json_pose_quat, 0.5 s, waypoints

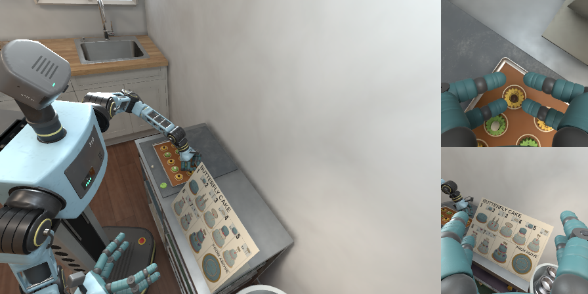R 330 -267 399, 64 77 -7, 76 -60 26, 112, tips 19 -66 131, 19 66 131, -19 66 131, -19 -66 131. L 449 283 67, 47 -23 -85, -45 -90 0, 17, tips 19 17 109, 19 -17 109, -19 -16 109, -19 17 109. Base. Camera 455 -445 988, 10 70 -71, 99 -1 14
{"right": {"position": [0.330, -0.267, 0.399], "rotation": [0.206, -0.615, -0.397, -0.649], "gripper": 0.112, "thumb": [0.019, -0.066, 0.131], "index": [0.019, 0.066, 0.131], "middle": [-0.019, 0.066, 0.131], "ring": [-0.019, -0.066, 0.131]}, "left": {"position": [0.449, 0.283, 0.067], "rotation": [0.061, 0.937, -0.221, 0.265], "gripper": 0.017, "thumb": [0.019, 0.017, 0.109], "index": [0.019, -0.017, 0.109], "middle": [-0.019, -0.016, 0.109], "ring": [-0.019, 0.017, 0.109]}, "base": [0.000, 0.000, 0.000]}

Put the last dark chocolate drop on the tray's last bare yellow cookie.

{"right": {"rotation": [0.206, -0.615, -0.397, -0.650]}, "left": {"position": [0.425, 0.255, 0.139], "rotation": [0.061, 0.941, -0.235, 0.237], "gripper": 0.071, "thumb": [0.019, 0.044, 0.131], "index": [0.019, -0.044, 0.131], "middle": [-0.019, -0.044, 0.131], "ring": [-0.019, 0.044, 0.131]}}
